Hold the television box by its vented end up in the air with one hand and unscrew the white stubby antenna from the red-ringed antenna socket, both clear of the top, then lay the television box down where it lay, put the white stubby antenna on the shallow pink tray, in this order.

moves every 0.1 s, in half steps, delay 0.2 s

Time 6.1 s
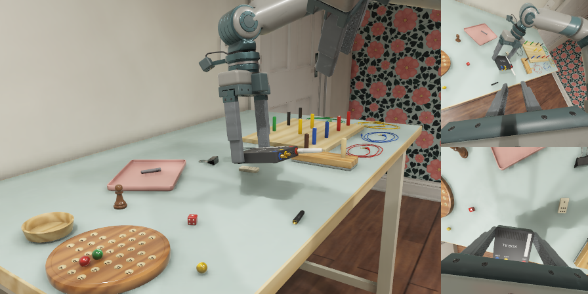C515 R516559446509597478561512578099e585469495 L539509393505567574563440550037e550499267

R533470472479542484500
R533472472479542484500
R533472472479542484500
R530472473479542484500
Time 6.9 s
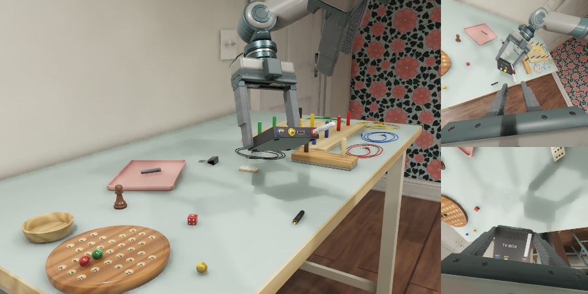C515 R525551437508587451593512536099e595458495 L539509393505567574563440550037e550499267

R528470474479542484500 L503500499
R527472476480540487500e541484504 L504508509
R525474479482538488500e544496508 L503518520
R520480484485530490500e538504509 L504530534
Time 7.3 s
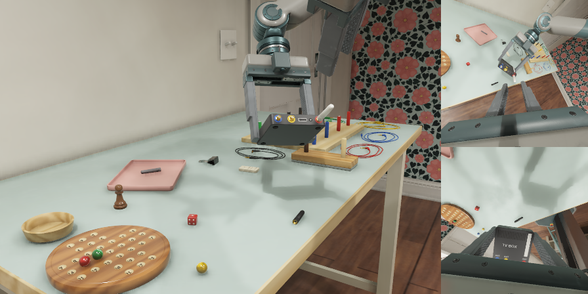C515 R529547433502580440599506511099e602452495 L539509393505567574563440550037e550500268

R516486488489520492500e525512509 L504534539
Re512512507 L505532537
R505494496496504498500 L502524526
L503514515
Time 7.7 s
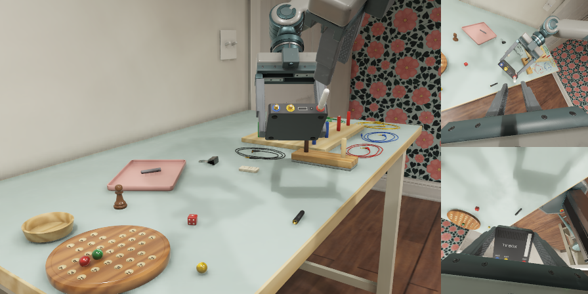C515 R532544430495575434600501494099e607452496 L539513398505567574563440550037e550502271

hold
R504496497
hold
hold
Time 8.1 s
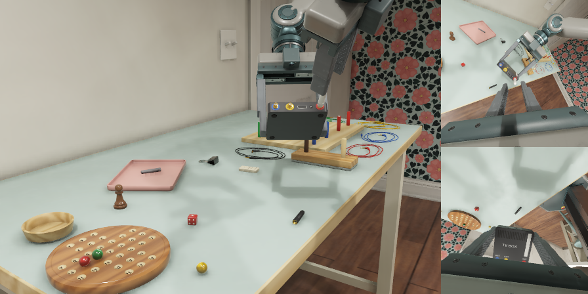C515 R532544430495574433600500493099e608453496 L539516401505567574563440550037e550504274

hold
L503508506501502498494
L505520516503502499487
L507532524
L505536528502500501497
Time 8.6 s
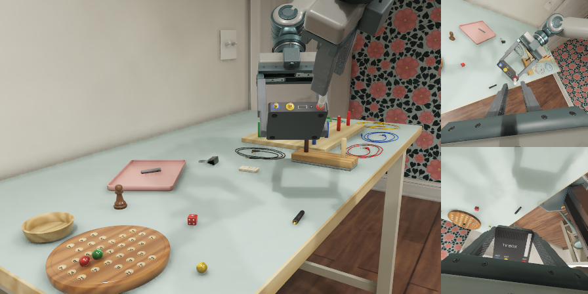C515 R532544430495574433600500493099e608453496 L539517402506567574563440549024e550505275

L506532526
L505526521
L507516513
L504508505
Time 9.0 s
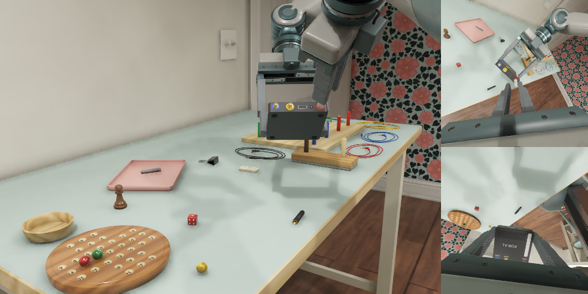C515 R532544430495574433600500493099e608453496 L540523407506566575563439549021e551508278

hold
hold
L504498497500500500479
hold
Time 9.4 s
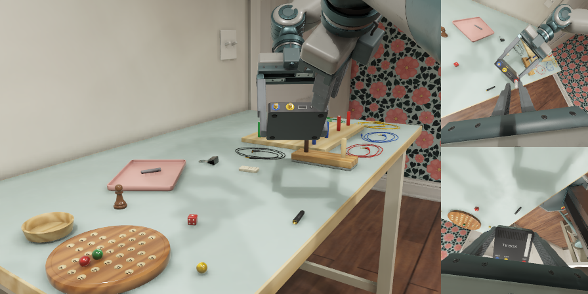C515 R532544430495574433600500492099e608453496 L540525408506566575563439548021e551509279

L499498497500498500500
hold
L499498497500494496500
L499498497496470469500
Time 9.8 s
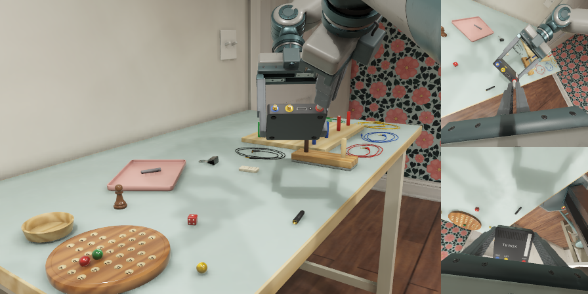C515 R532544430495575434600500492099e608453496 L541525408507566575563439548008e551509279

L499498497496442436500
L499498497493420412500
L500500496491412402500
L500500496490408399500
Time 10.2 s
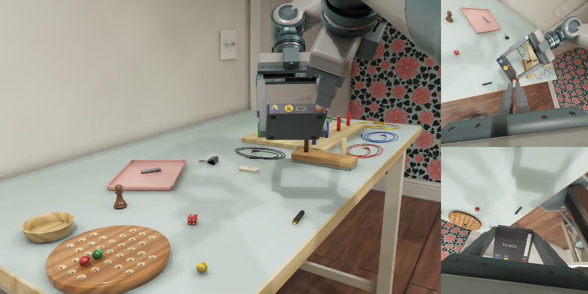C515 R532544430495575434600500492099e608453496 L541525408507565575539429558008e551510279

L498502495490408397500
L498502495490408397500
L500502496490408397500e503514511
L500500496490408397500
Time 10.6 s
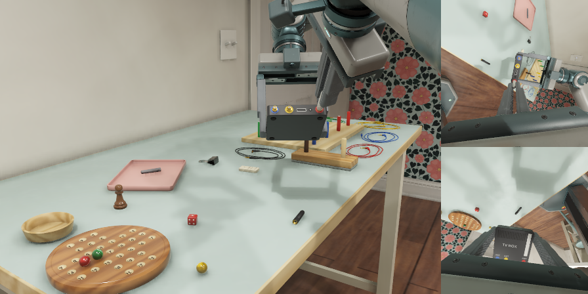C515 R532544430494575434600500491100e608452496 L541524408506565576463431562008e551512279

L500500496490410397500
L500500496490410397500
L503500495490410397500
L503500495490408397500
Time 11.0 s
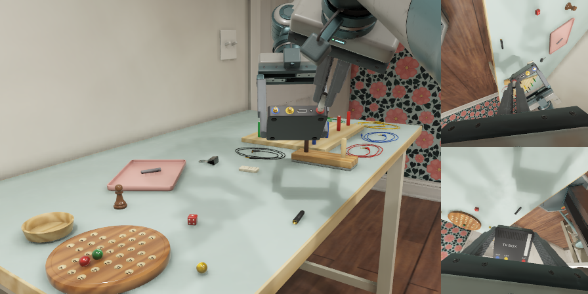C515 R532544430495575434600500492100e608452496 L540525408506565576405481524008e552515281

L503498495491408395500
L503498495491410395500
L503498495492410396500e506520514
L503498495491410398500
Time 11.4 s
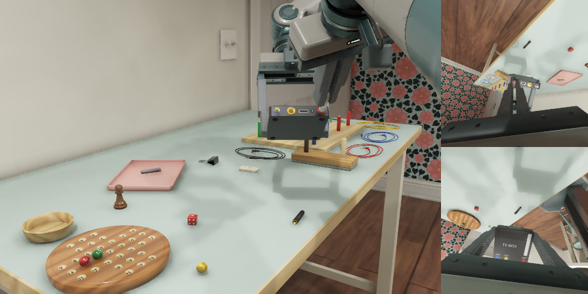C515 R533544429495575434600501493099e608452496 L540525408506565575408532480008e552516282

L503498495490408397500
L505498496490408397500
L505498496490408397500e507520520
L505496496490410397500
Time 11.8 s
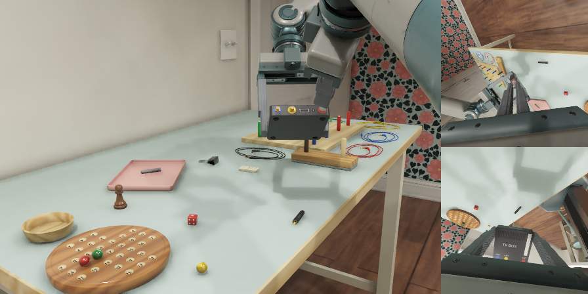C515 R533544429496574433600501494099e608453497 L540525408507565576471574439008e554521284

L505496496490410397500
L505496496490410397500
L506496497490410397500
L506496497491410395500
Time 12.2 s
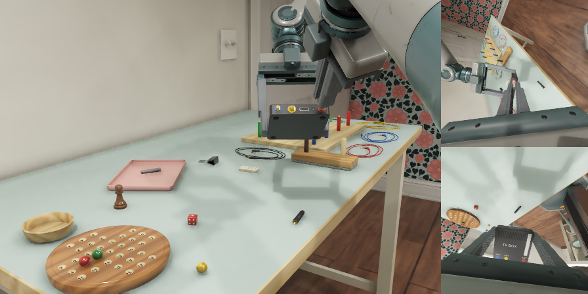C515 R533544429496573432600500494099e608453497 L540525408506565576547565440008e555525286

L506494497491416402500
L506494497495440429500
L505494498498468462500
L504494497499488486500
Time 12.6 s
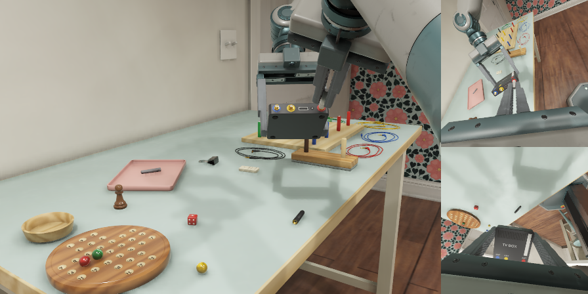C515 R533544430496573432600500493099e608453497 L540525407506566575594523473008e557528289

L504494497
hold
hold
L503498499
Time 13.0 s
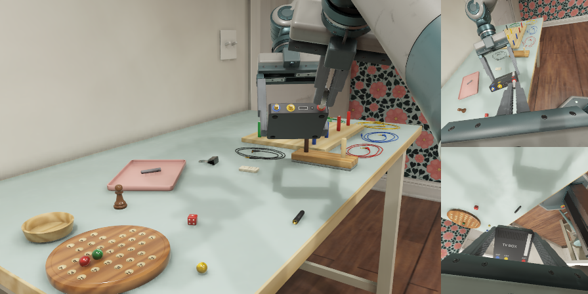C515 R533544430496573432600500493099e608453497 L540525408506566575596516478008e557528290

hold
hold
hold
L504496497500500500512
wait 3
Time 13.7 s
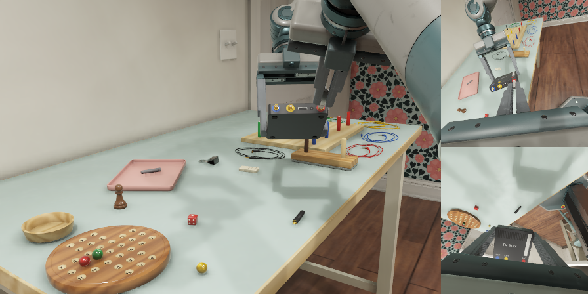C515 R532544430495574433600500493099e608453497 L540525408506566575596516478020e557528290

hold
L504498497503522524500
L504496497504550556500
L504496497507574583500
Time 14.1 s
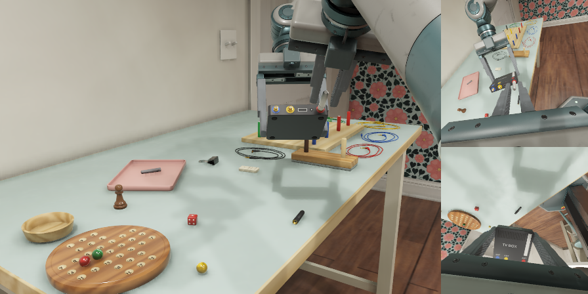C515 R532544430495574433600500493099e608453497 L540525408506566575596517478020e557528289

L504498497507584597500
L504498497509588602500
L503498499508590604500
L503498499508590604500
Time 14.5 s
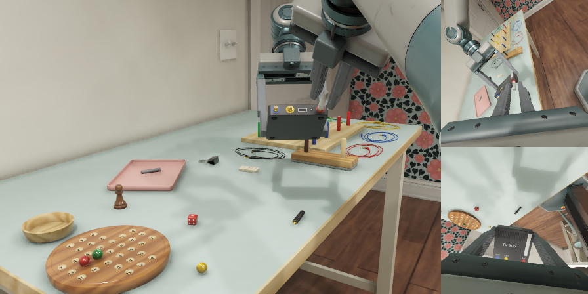C515 R532544430495574433600500493099e608453497 L540524407506566575571550450020e556525287

L503498499509590602500
L504498497509590602500
L504498497509590602500
L503498499508590604500e496484495
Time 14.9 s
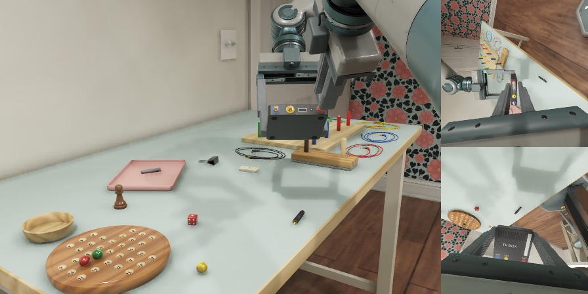C515 R532544430495574433600500493099e608453497 L540525408506566575499575434020e554521284

L503498499508590604500
L503498499508590604500
L503498499508590604500
L503498499508590604500
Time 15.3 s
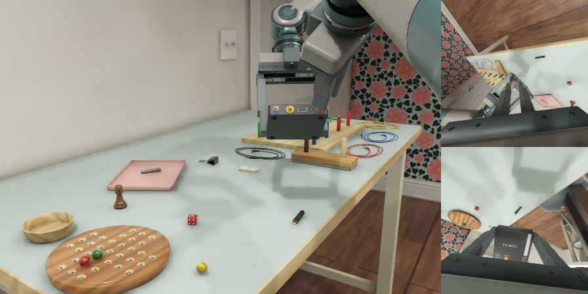C515 R532544430495574433600500493099e608452497 L540525408506566575429555457020e553518282

L504498497506590603500
L504498497506590603500
L503498499508592604500
L503498499509592602500e497492501
